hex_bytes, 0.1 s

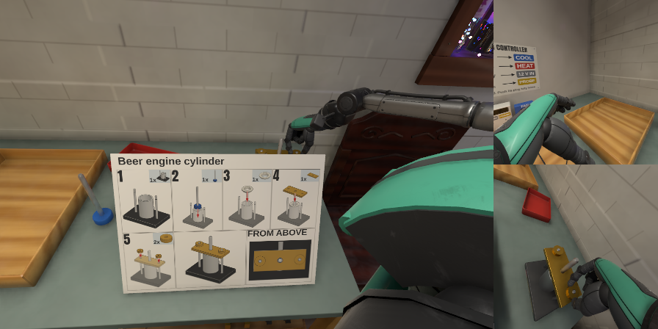R 173 412 544, 1 100 -1, -66 1 76, 4, tips 4 32 124, 27 59 125, 7 44 71, -10 41 63, -22 40 57. L -479 351 85, -9 67 73, 87 41 -27, 96, tips 15 12 123, 21 -106 124, 4 -106 125, -13 -107 122, -28 -104 102. Base. Head -41 37. Camera 555, 4 65 75, 100 -6 0

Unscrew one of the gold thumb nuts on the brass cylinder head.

800800800800800800FFF7B978A819835861823800800800800800800800800800800800800800800800000800800800800800800800800800800800800800800800800800800800800
